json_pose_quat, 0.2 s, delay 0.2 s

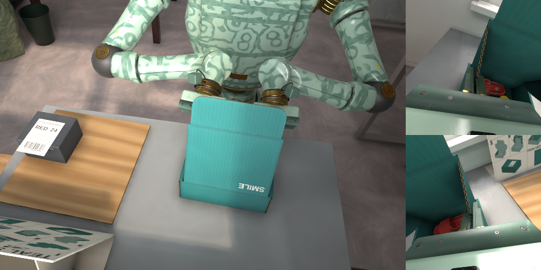R 542 -98 945, 87 -12 -47, -16 -99 -3, 2. L 549 93 945, 88 4 -47, 6 -100 4, 2. Base. Camera 1025 -32 1557, -64 -6 -77, -14 99 4
{"right": {"position": [0.542, -0.098, 0.945], "rotation": [0.026, 0.854, -0.077, 0.513], "gripper": 0.002}, "left": {"position": [0.549, 0.093, 0.945], "rotation": [0.002, -0.855, -0.037, -0.517], "gripper": 0.002}, "base": [0.000, 0.000, 0.000]}

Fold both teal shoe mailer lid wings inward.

{"right": {"position": [0.523, -0.101, 0.913], "rotation": [0.021, 0.760, -0.034, 0.649], "gripper": 0.000}, "left": {"position": [0.530, 0.098, 0.914], "rotation": [-0.014, -0.760, -0.001, -0.650], "gripper": 0.000}}
